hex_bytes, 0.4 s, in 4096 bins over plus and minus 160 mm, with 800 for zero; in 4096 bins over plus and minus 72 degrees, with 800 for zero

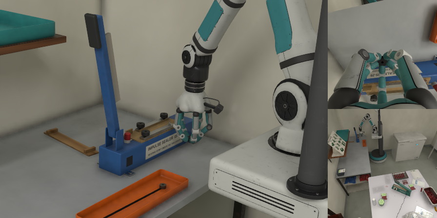R 112 624 1530, 0 100 0, -98 0 18, 19, tips 0 -17 145, 17 -6 145, 10 14 145, -11 14 145, -17 -5 145. Base. Camera 1498, 2 33 94, 100 -5 0

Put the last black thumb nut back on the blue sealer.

7318FC647800801307F9280080080080480D80780080080080F80D7FC800800800800800800
